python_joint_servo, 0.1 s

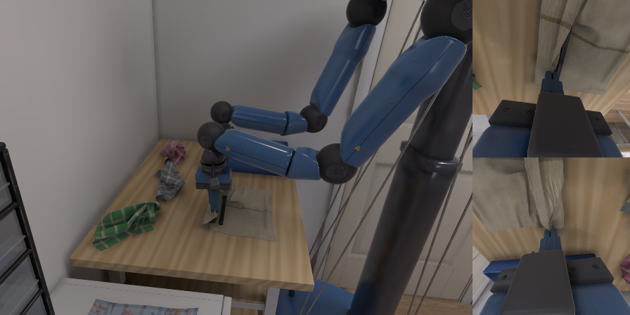R joints -11 12 89 1 -105 -73, 482 -130 46, -9 0 -100, 99 -9 -9, 1. L joints -18 17 81 1 -103 -77, 503 73 48, -8 0 -100, -99 9 8, 2. Torso joints 780. Base. Camera 480 828 583, -3 -90 -44, -100 0 6
right.servo_j([-0.199, 0.206, 1.553, 0.023, -1.841, -1.272])
right.gripper.move(0.001)
left.servo_j([-0.313, 0.305, 1.420, 0.025, -1.804, -1.347])
left.gripper.move(0.002)
torso.move(0.780)
base.move(0.000, 0.000, 0.000)

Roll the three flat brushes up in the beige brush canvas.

right.servo_j([-0.208, 0.180, 1.568, 0.027, -1.840, -1.272])
right.gripper.move(0.000)
left.servo_j([-0.318, 0.272, 1.446, 0.027, -1.806, -1.333])
